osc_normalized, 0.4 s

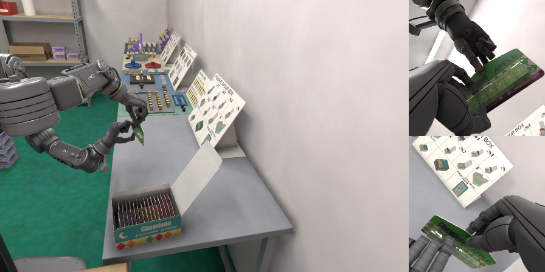R 504 148 247, 4 6 -100, 89 45 6, 0, tips 13 34 106, 21 45 106, 5 45 106, -9 34 56, -18 33 50. L 492 171 197, 90 44 0, 0 0 -100, 8, tips 14 -24 91, 16 -52 92, 6 -38 53, -9 -35 47, -18 -35 43. Base. Camera 666 -661 643, 8 87 -49, 100 -5 6

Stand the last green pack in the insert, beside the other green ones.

[-0.002, -0.015, 0.002, 0.000, 0.000, 0.000, 1.00, 0.011, 0.085, -0.040, -0.012, -0.025, -0.015, -0.005, -0.032, -0.023, 0.000, 0.000, -0.017, 0.007, 0.000, -0.015, -0.013, -0.028, -0.002, 0.000, 0.000, 0.000, 0.75, -0.005, 0.050, 0.022, -0.003, -0.066, 0.033, 0.000, 0.000, 0.000, 0.000, 0.000, 0.000, 0.000, 0.000, 0.000, 0.000, 0.000, 0.000]
